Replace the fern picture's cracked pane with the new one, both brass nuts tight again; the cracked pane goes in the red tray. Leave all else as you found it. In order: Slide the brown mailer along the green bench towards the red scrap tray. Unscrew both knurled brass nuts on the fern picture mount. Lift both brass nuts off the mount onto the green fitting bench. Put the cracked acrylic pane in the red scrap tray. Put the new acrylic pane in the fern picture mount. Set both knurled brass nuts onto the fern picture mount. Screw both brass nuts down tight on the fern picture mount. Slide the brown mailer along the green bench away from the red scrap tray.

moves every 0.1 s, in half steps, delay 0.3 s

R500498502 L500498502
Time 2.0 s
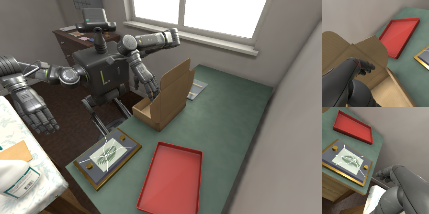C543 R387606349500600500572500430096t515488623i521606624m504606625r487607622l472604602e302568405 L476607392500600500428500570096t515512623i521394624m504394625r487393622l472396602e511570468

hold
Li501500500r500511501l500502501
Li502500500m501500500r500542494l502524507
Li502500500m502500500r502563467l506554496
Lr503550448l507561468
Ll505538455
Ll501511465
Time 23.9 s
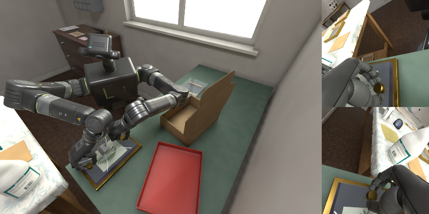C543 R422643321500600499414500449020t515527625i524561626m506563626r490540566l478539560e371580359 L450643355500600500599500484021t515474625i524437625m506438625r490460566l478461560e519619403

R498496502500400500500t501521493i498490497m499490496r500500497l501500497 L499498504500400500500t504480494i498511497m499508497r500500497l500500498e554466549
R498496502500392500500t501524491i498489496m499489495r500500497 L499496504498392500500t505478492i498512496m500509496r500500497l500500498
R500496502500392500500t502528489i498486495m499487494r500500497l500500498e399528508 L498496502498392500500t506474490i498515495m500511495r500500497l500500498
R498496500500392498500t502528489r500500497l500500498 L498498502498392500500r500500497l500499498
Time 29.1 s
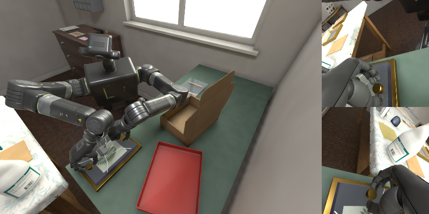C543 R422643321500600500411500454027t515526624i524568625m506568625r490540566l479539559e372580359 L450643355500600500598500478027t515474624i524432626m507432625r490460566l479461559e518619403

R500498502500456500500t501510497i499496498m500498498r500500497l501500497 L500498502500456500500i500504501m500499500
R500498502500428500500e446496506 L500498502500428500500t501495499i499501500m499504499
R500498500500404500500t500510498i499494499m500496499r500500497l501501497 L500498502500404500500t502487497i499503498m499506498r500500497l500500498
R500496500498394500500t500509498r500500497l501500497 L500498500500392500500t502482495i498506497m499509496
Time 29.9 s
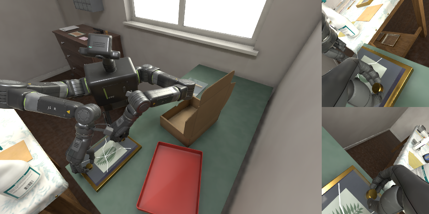C543 R422643320499600500465500406018t515531624i523564625m506564624r490540561l480539555e357580360 L450643355500600501587499549017t515470624i524439625m506437625r490460563l479461557e529615411

R500498502500390500500r499501498 L500496502500388500500m499510496l500500498
R500498502500394500500t501509497l500501499 L502496502500392500500r500499497l500500498e439436475
R500498502500396500500t501511497i499493498m499495498l500501499 L500498502498396500500
R500498502498400498500t501513496m499494498r500501499 L502498502500400500500r500499498l500499498
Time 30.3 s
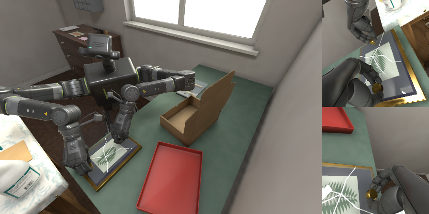C543 R422643320499600500536500407018t515531624i524564625m507563625r491540558l479540552e338588362 L450643354500600500533500594016t515470624i524440625m507437625r490460560l479460554e529603414

R502498502500402498500t501514496i498492498l500501499e497574476 L503498503500400500500t500488497i499505499m500509497r500499498e416462464
R500498502500400500500r500502499 L501496504500398500500t500490497i499504499m500508497
R500498502500392500500t501515495i498491497m500493497 L501498504500394500500r499499499l500499499e402456475
R500498502498388500500 L501498504500390500500t500489497r499499499e395456481
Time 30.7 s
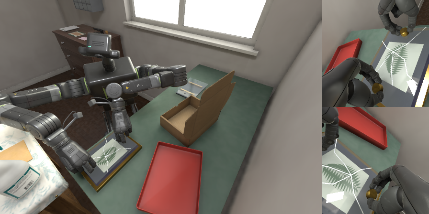C543 R422643320499600500583501444017t515531624i524564625m506563625r490541557l478541552e329598362 L450643354500600500473500596016t515470624i524440625m506437625r490459558l479460553e517593409

R501498504498386500500 L501496504500386500500t500488496i498506498m499510496r499498499
R501498504498404500500 L499496504500404500500t500486496m499511496
R501498504500444500500 L501498504502446500500t500485495i499507497e458506485
Lt501487496i499505498m500510496
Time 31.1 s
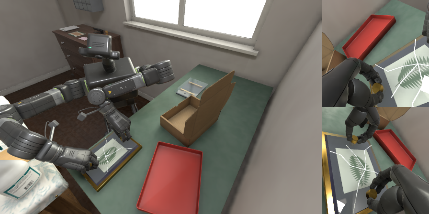C543 R422643320500600500599500510017t516532624i523564625m506562624r490543556l478542551e335608356 L450643354499600500417500556017t515470624i524439625m506436626r490458556l478459551e499585404

Lt501489497i499504499m500509497
Rt500512497i499492498m500495499 Lt501487496m500509496
Rt499510498i500493499m501496499 Lt500489497i499503499m500508497
Rt499508498i500495499m500497499 Lt500491498m500507498
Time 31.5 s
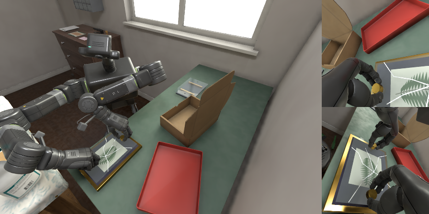C543 R422643320501600500586499552017t516532624i523564625m506562624r490543556l478542551e344610351 L450643354500600500401500515017t514470624i524440625m506437625r490457556l478458551e489584401

R500498502500506500500t500503499i500498499m500498499 L501498504498508500500t500497499i500501499m500503499
R500498502500518500500t501500499i499501499m499500499 L501498504498518500500t500501500i500499500m499500500
R500498502498552502500t501499500i499501500m500501500 L500496502498552500500t500501500i500499500m500499500e531484518
R500498502498588502500t501498500i499502500m500501500 L500498502500586500500t500501500i500498500m500498500e551470534
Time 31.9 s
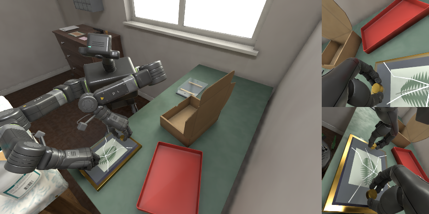C543 R422643320500600500586500551018t515531624i524564626m506563625r490543556l478542551e344610351 L450643354500600500401500516017t514471624i523440625m506437626r490457556l478458551e489584401

R500496502500606500500i500502500m500502500 L501496504500606500500t500502500i500498500m500497500
R501496504500608498500 L501496504500608500500t500503499i500496500m500497499
R503496503498606498500t500499500e460470530 L502498502500606500500t500503500m500497500
R503496503498604498500 L502500502500604502500t500501500i500496500r500502504l500501503
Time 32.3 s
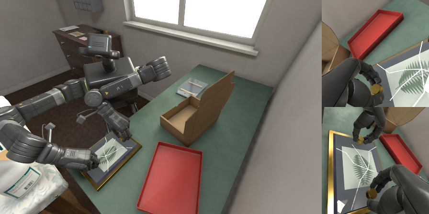C543 R422643320498600500599502513022t516529624i523567625m506565625r490543556l478542551e338609354 L450643354500600500415500553021t515473624i524438625m506435626r490457556l478458551e495581405

R503496503500602498500t500499500m500501500r500498502l500499501e497458515 L501498504498602502500r500501503
R501498504500602498500t500499500r500498503 L501498504498602502500r500502507l501502506
R502498502500602498500r500498503l500499501 L502498502498602502500r500500504
R502494502498602498500t500498500m501501500r500500505l501499505e555452490 L502496500500600502500r500500504l500500503
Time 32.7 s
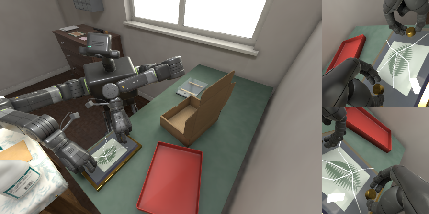C543 R422643320499600500584501446024t516528624i524568625m505566625r490543556l478542551e329603360 L450643354500600501471499596028t514475624i524433625m506432626r490458558l478459552e512584411

R500496502500604500500r500500504 L502498500500602502500r500500502l500500502
R500496502500604500500 L500498502498602502500m500500499r500500502
R500498502500602502500r500500502l500500502e595458483 L500498502498600502500e516588482
R502498502500604502500 L500498500498604500500r500501501l501500501e494596464
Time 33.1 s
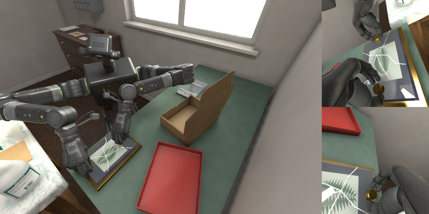C543 R422643320500600500531500405026t515526624i524568625m506567625r490540561l478540555e334596360 L450643354500600501537499593028t514475624i524432625m506431626r490458563l478460557e527595416

R502498502500608502500 L502498500500608500500
R501498504502612500500e609472494 L500498502500612500500r500501501
R501498504502616502500t500501500e612466506 L498498502500614500500
R499496504500596502500e593466514 L499498504498596500500
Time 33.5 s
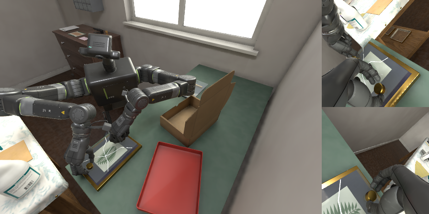C543 R422643320500600499464500407028t515525624i524568625m506568625r490541564l478540557e350587358 L450643354500600500588500548028t514475624i524432625m506432625r490459565l479461559e530610414

R501496504500558502500t500502500 L498498502500558502500
L500498502500522500500
Rt500501500
hold
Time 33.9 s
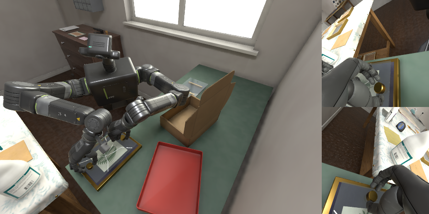C543 R422643320500600499413499451027t515525624i524568625m506568625r490541564l478540557e370581358 L450643354500600500598500482028t514475624i524432625m506431625r490460566l479461559e520618404

Rt500499500i500498500m500499500r500500502l501499502 Lt501499500i500501500m500501500
R500498502500496500500i500496500m500493500 L500498502500496500500t501493500i500507500m500507500
R500498502500492500500i500496500m500491500 L500498502500490500500t500497500i500502500m500502500
R501498504500480500500i500495500m500496500 L500498502500478500500t500494499i500502500m500502500r500500499l500500499
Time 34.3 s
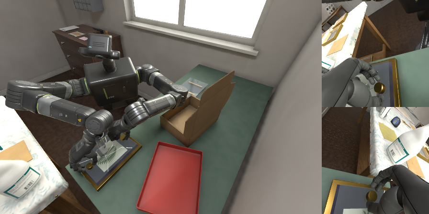C543 R422643320500600500411500454027t515526624i524568625m506568625r490541564l478540558e372581359 L450643354500600500597500478028t514475624i524432625m506432625r490460566l479461559e518618403

R501498504500464500500i500495500m500501500 L499498504500464500500t501489497i499503499m500503499r500500497l500500497
R501498504500436498500i500495500e454496504 L499498504500438500500t502487496i499505498m500505498
R500496502500410498500t500505499i500499499m500497499 L499498504500410500500t502489497i499503498m500503498r500500497
R499496504500394500500t501512498i499497498m499493498r500500497l500501498 L499496504498394500500t503489497i499504499r500500497l501499498
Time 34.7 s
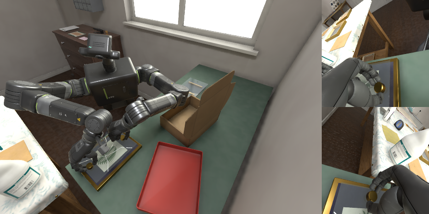C543 R422643320499600500414499449022t515525624i524563625m507562625r490541566l479539559e371581359 L450643354500600500599500484022t515472624i524435625m506435625r490460565l479461559e519618403

R499496504500392500500t501517496i499494497m499491497l501500497e401518508 L497496505498390500500t503487496i499506498m500502499l501499498e539448545
R498498502500394500500t501514496r500500497l501500497 L497496503498392500500r500500497l501499498
R498496502500396500500t500514496i499491498m500491497r500500497l501500497 L497496503500394500500t504486496i499508498m500504499l500500498
R498498502500396498500r500500497e410550510 L496496501498396500500r500499497l500500498
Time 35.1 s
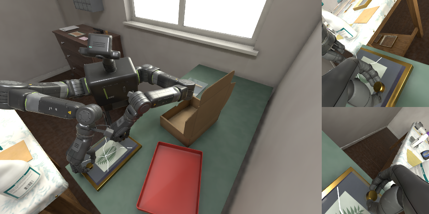C543 R422643320500600500452500412019t516528624i524561625m506562625r490541565l479539559e358581360 L450643355501600500593499536018t513469623i523436624m506438623r490460562l479460556e528615411

R500498502500394498500t499513496r500500497l500500498 L496496501498394500500l500500498
R500498502500394498500r500500497l500500498 L498496500498394500500r500499498l500499498e444436478
R498498502500396500500 L498496500498396500500
R498498502500402500500 L498496500500400498500
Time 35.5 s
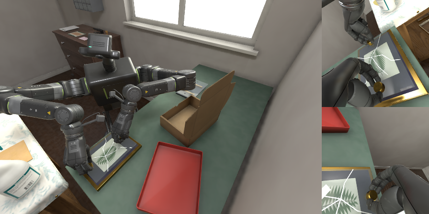C543 R423643320499600500529500404017t516529624i524560625m506561625r490540561l479539555e340587361 L450643355500600501540499592017t513469623i523436625m506439623r490459558l479460553e530603415

R500498502502402500500t500514496i498493497m500491496r500501498l500501499e490564482 L498496500500400498500r500499499l500499499e414456462
R500498500502402500500e510572471 L500496498500400498500
R500498500502398500500 L500496498500396498500e404468466
R500498502500392500500r499501499l500501499 L500496500500390498500e398460476
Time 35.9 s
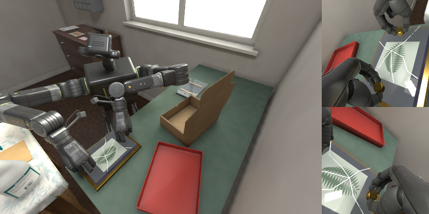C543 R422643321499600499583501444017t516529624i524560625m506561625r490540558l479539553e329597362 L450643355499600501473499596017t513469623i523437625m506439624r490459557l478459551e519592411

R502498502500388498500 L502496502500386498500
R502498502500390498500 L502496502500390498500
R502498502500422500500r500501499l500501499 L502498502500422498500
R503496503500462500500 L502496502
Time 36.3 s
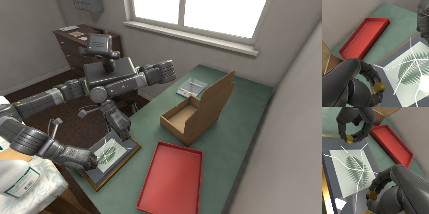C543 R422643320499600500599501510017t516528624i523560625m506560625r490542557l478541552e333608356 L449643355499600500417499556017t513469623i523436625m506439624r490458556l478458551e501585405

hold
hold
R501498504500508502500t499512497i499495499m500493498 L502496502500506500500t504488497i499506498m500502499r500499500
R503498503500522502500t500505499i500498499m500497499 L502496502500520500500t501496499i500502500m500501500
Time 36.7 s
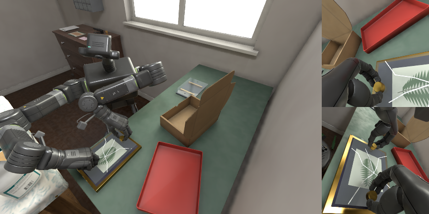C543 R422643320501600500586499552017t516528624i523560625m506560625r490542556l478542551e344611351 L449643355500600500401500516017t514469623i523436625m506439624r490458556l478458551e490585401

R500498502498556502500t501500500i500501500m500501500e455490518 L502496502500556500500t500501500i500499500m500499500r500501500e532486515
R500498502498590502500t501499500i500502500 L502498502500590500500i500499500r500501500e556478530
R500498502500608500500t501499500i500503500m500502500 L501498504500608500500t500501500i500498500m500498500
R501498504500608498500t500498500i500502500m500502500 L501498504500608500500t500501500m500498500
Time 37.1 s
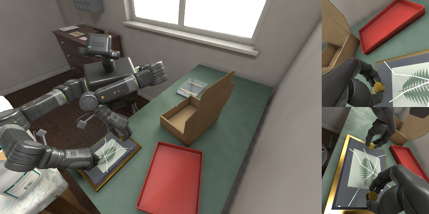C543 R422643320500600500590500543018t515527624i524560625m506560625r490543556l478542551e343611352 L450643355500600500403500525018t514470624i523436625m506438624r490457556l478458551e491585401

R500498502498604498500t500498500i500503500m500502499e461470527 L501498504500604502500i500499500
R500496502498604498500t500499500i500502500 L500498502500602502500
R503496503500604498500t500501500 L501498504500602502500
R503498503500604498500e523454503 L501498504498604500500
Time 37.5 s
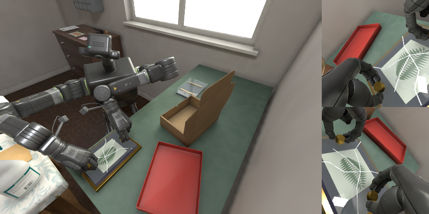C543 R422643320499600500597501476023t516525624i524563625m506564626r490543556l478542551e332607358 L450643355500600500441500581022t514472624i523433625m506436624r490458556l478458551e504583407

R502498502500606500500 L501498504498606502500
R500496502500606500500 L501498504500606502500
R501494504500606500500e577452485 L500496502500606500500e544562515
R501496504500606500500 L498496502498604500500
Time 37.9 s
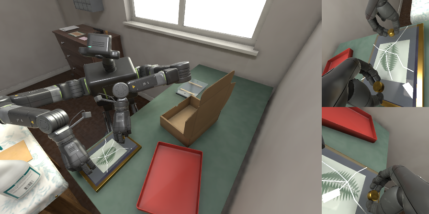C543 R423643320500600500559500419024t516526624i524564625m506565625r490543556l478542551e330600361 L450643355500600500507500600023t514472624i523433625m506435624r490458556l478458551e521591414

R500496502500606502500m500498500 L498496502498604500500e507592478
R500500502500608502500 L500500502500606500500i500501500m500502499
R501500504500612502500m499497500e610476488 L502502502500612500500
R501500506500616502500e613466501 L500498502500616500500
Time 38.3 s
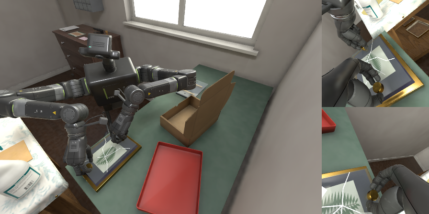C543 R422642320501600500493500400025t516526624i524565625m507566625r490543556l478542551e343590358 L450642355500600500570500572024t514472624i523433625m506434624r490458556l478458551e530603416

R501498506500614502500e611462512 L501498504500614502500
R501494506500582502500e583472512 L499496504498584502500
R501494506500540500500 L499498504498542500500m501502500
L501498504
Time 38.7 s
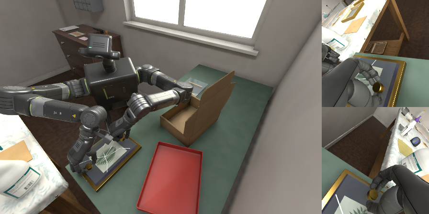C543 R422643320500600499427500432024t516526624i524565625m506565626r490543556l478542551e362585357 L450643354500600500600500506023t514472624i523434625m506435624r490458556l478458551e525617408

Rm501498499
R502498502502500500500i499498500
Rm501498499
R503498503 Lm499501499
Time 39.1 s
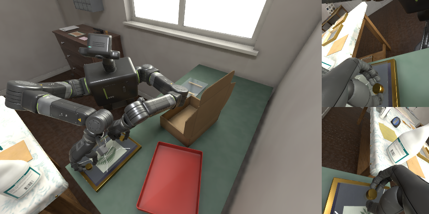C543 R422642320500600499411499454024t516526624i524566625m506565626r490543556l478542551e372581359 L450643355500600500597500478023t514473624i523434625m507436624r490458556l478458551e518619403

R503498503500498500500t499504500i500501500m500499499r500498510l501497509 L500498502500498500500t501497500i500503500m499498501r500501510l501503509
R503498503500494500500m500499500 L500498502500494500500t501496500i500504500
R500498502500486500500t499504500m500499500 L500498502500486500500t501501500i500504500m500498501
R500498502500474500500t500504500m500499500 L500498502500474500500t501502500i500504500
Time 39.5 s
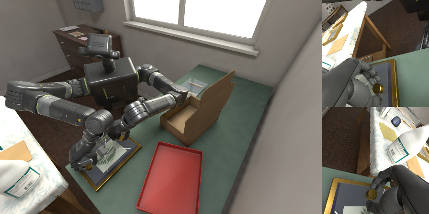C543 R422643320500600500411500454024t516526624i523565625m507565625r490542556l478542551e372581358 L450643355500600500598500478023t514473624i523434625m506436624r490458556l478458551e518619403

R500498502500456500500t500504500 L500498502500454500500i500504500
R500498500500426500500t500501500m500498499e444496506 L500498500500426500500t501495499i500501499m500502499
R500498500500402500500t501506498i500496499m500494498r500500499l500500499 L500498500500402500500t501490498i499502499m500504499r500500497l500500497
R500498500500392500500t501513496i499493498m500492497r500500497l501500497 L500498500498392500500t501487497i499503498m500505498l501500497
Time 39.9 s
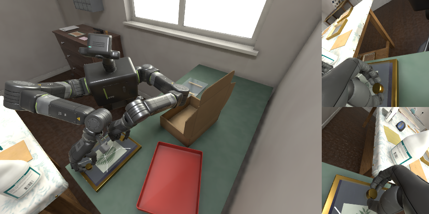C543 R422643320500600500417500444020t515531624i523567625m506565626r490541566l479539559e370581358 L450643355500600500600500490022t515473624i524438625m506434625r490459566l479461560e520619404

R500496502500392498500t501516495i499492498m500491497e399524508 L500496500498390500500t500491498m500504499r500500497
R500496502500394498500t501514495r500500497l501501497 L500496500498394500500t500491498i499505499m500505499r500500497l501499497
R500496502500392500500t500509497i499494499m500494498r500500497l501500497e404542511 L500496502500392502500t501489497m500506498
R500498502500390500500t500509497l500500498 L498498502500390502500t501487496i499506498r500500497l500500498
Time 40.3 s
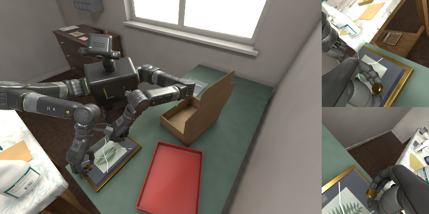C543 R422643320499600501467500405018t515532624i523566625m506564625r490541564l479539558e356581360 L450643355501600500586499552017t515469623i523439625m506435624r490459563l479461557e529614411

R500498502500388500500t500511496i499492498m499493497r500500497l500500498e423552511 L498498502500388500500t501486496i499507498m500507498r500500497l500500498
R499498504500394498500t501514496m499492497l500500498 L500498502498394500500t502485496i499507498m500508497l500500498
R501496504500398498500i499491498m500492497r500501497l500501498 L500498502500398500500r499499497l500499498
R501496504500402498500l500501498 L502498502500398500500e420456465
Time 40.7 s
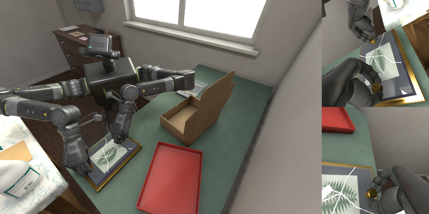C543 R422643320499600501539501408018t515532624i523566625m506564625r490540560l479539555e338589362 L450643354500600501530499595016t515469623i523440625m506435625r491459560l479460554e528603414

R502496502500402500500 L500498502502400500500
R501498504500398500500t501515495r500501499l500501499e521572467 L501498504500398498500r500499499l500499499e410470465
R501498504500392500500 L501498504502394498500e396452476
R500498502500388500500 L501498504502388500500e392450483
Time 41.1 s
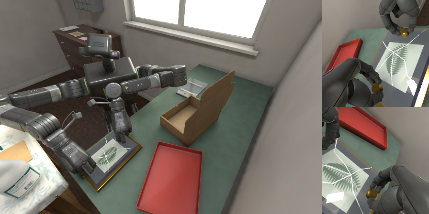C543 R422643320500600500588500452017t515532624i523565625m506563625r490541557l479540552e329599362 L450643354499600500463500593016t515468624i524440625m507435625r490459557l479459552e516593409

R501496504498386500500t501513496i499493498m500494498r499501499l500501499 L501496504500386500500
R501498504500408500500t501514495i499492497m500493497 L499498504500408500500
R501498504500450500500 L501498504500450500500
R500496502500484500500t500509497i499494498m500495498 L501498504500484500500t501489497i499506498r500499499
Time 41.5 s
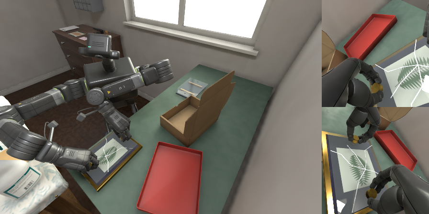C543 R422643320499600500598500522017t515532624i524565626m506563625r490542557l478541551e336609355 L450643354500600500411500545016t515468624i524440625m507435625r490458556l478458551e498584404

Ri499495499m500496499 Lt501491497i499505498m499506498
L499498504
Rt500507498i499496499m500497499 L498498502500502500500t500493498i499504499m500505499
R500498502498508500500t500502499i500498499m500498499 L498498502500508500500t500498500i500501500m500502500
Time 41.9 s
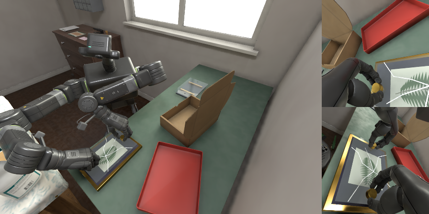C543 R422643320500600500586500551017t515532624i524565625m506563625r490543556l478542551e345611351 L450643354500600500401500515016t515468624i524440625m507435625r490457556l478458551e489584401

R500498502498520500500t500499500i500500499m500500499 L501498504500522500500t500501500i500499500m501500500
R498498502498556500500t500499500i500501500m500501500e455490518 L500498502500556500500t500501500m500499499e535488517
R498496502500590500500t500498500i500502500m500502500 L500498502500590500500t500502500i500499500m500498500e560482530
R499496504500608500500t500498500i500502500m500502500 L501498504500606500500t500502500i500498500m500498500
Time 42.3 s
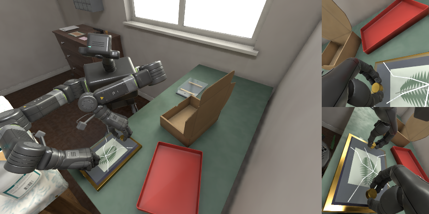C543 R422643320500600500587500549019t515531624i524566625m506563625r490543556l478542551e345611351 L449643354500600500402500518018t515469624i524438625m506434625r490457556l478458551e489584401

R501496504500610498500 L501496504500608500500t500503500i500497500m500497500e590502535
R503496503500604498500 L503498503500604502500i500497500m500499500r500500501
R503496503500602498500t500498500m500502500r500498502l500499501 L502496502498602502500t499502500i500496500m500501500r500501502l500501501
R503498503500602500500i500499500r500498506l501498505 L502498502498602502500r500502506l500502505e592540535
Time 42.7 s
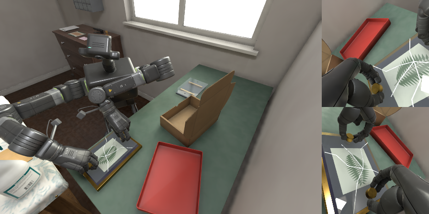C543 R422643320499600500600501493023t515529624i524569625m506566625r490543556l478542551e334608356 L449643354501600500428500569022t516471624i524437625m506432625r490457556l478458551e499582406

R502498502500604500500t500498500r500500505l501499504 L502498502500604502500m500501500r500501504l500501504
R502496502498604500500r500500503l501499506e540450495 L502498502500604502500t500501500l500501503
R502496502498604500500r500500502 L502498502498604502500r500500502l501500502
R500496502498604500500r500500502l500499503 L502498502498602502500
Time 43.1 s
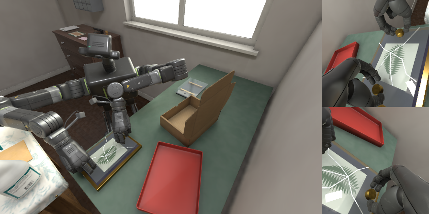C543 R422643320499600500578501437026t515527624i524569625m506567625r490541558l478541552e329602361 L449643354500600500480500598026t515474624i524433625m506432625r490458558l478460553e516587412

R501498504500604500500r500500502e584456483 L502498502500602502500r500500502l501500502
R500498502500604500500t501500500r500500502 L500498500500602502500r500500502e511592477
R500498502500604502500t501500501 L500498500500604502500e491600461
R500498502500608502500r500499501e606476486 L500500500500608502500t499499500r500501501l500500501
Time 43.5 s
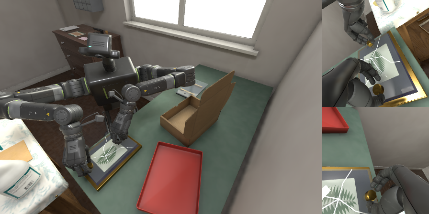C543 R422643320500600500512500401027t514526624i524568625m506568625r490541563l478539558e338593359 L449643355501600500555499583028t516475624i524432625m506432625r490459562l479460557e529598417

R501498504502614502500e610468498 L500498500500612500500t499498500r500501501
R501498504502616502500t501502500e613458511 L498496502498614500500
R501496504500590502500t501503500 L499496504498590502500t500499500
R501494504498548500500 L499496504500548502500
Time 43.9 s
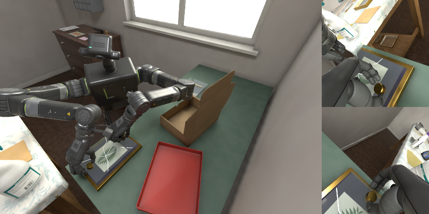C543 R422643320500600499445500417029t515524625i524568625m506568625r490540565l478539558e356587356 L450643354500600501596500528028t515475624i524432625m506432625r490459564l479461558e528615411

R499498504500514500500
Rt500500499 L498498502500502498500
hold
hold
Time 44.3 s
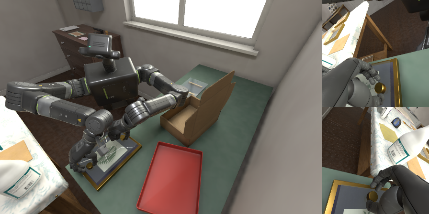C543 R422642320500600499411499454027t515526625i524568625m506568625r490540565l478539558e372581358 L450642354499600500598501479027t515474624i524432625m506432625r490460565l479461558e518618403

R500498502500496500500t499500500i500499501m500497500r500500501l501500501 L500500502500496500500i500503500m500503500r500500502l500500501
R500498502500490500500i500493500m500495500 L500498502500490500500i500508500m500505500
R501498504500478500500t499500500i500491500r500500501e491494504 L501498504500478500500i500504500
R501498504500462500500i500495500m500495500 L501498504500462500500i500505500m500505500
